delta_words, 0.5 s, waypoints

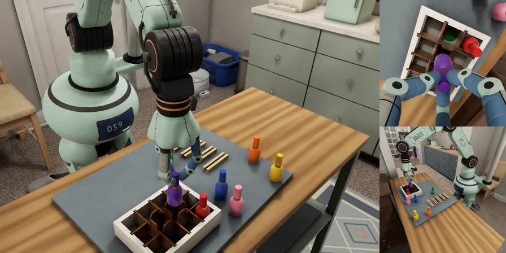R -25 430 476, 0 100 -1, 63 -1 -77, 11, tips 0 -11 147, 12 7 147, -13 8 146. Base. Camera 586, 1 55 83, 100 -1 0

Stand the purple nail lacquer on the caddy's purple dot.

R down 11 tipaway 0 close 11t500509496i487493493m512494494 B500500500
